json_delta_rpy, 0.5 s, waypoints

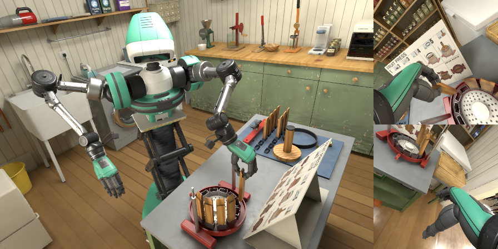R 367 -346 136, 0 -1 -100, 96 26 0, 96, tips 15 -12 123, 21 105 125, 4 106 125, -12 107 122, -28 104 102. L 659 90 211, -1 0 -100, -84 -55 0, 9, tips 15 -34 124, 24 -58 125, 6 -58 125, -10 -43 56, -22 -42 51. Base. Camera 1156 -315 808, -80 33 -50, 43 90 -10

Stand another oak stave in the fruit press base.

{"right": {"position": {"x": -0.2, "y": 0.2, "z": 0.3}, "thumb": {"thumb_x": -0.2, "thumb_y": 0.3, "thumb_z": 0.1}, "index": {"index_x": 0.0, "index_y": 0.8, "index_z": -0.1}, "middle": {"middle_x": -0.5, "middle_y": -0.5, "middle_z": 0.2}, "ring": {"ring_x": -0.1, "ring_y": -0.4, "ring_z": 0.1}, "little": {"little_x": 0.0, "little_y": -0.1, "little_z": 0.0}}, "left": {"position": {"x": 19.2, "y": -39.5, "z": -20.8}, "rotation": {"roll": 0.1, "pitch": -0.6, "yaw": 4.7}, "grip": 0.00, "thumb": {"thumb_x": 0.9, "thumb_y": -10.7, "thumb_z": -3.4}, "index": {"index_x": -1.0, "index_y": 5.7, "index_z": -1.8}, "middle": {"middle_x": 0.1, "middle_y": 5.3, "middle_z": -2.1}, "ring": {"ring_x": 0.3, "ring_y": 0.2, "ring_z": 0.0}, "little": {"little_x": 0.4, "little_y": 0.0, "little_z": 0.1}}}
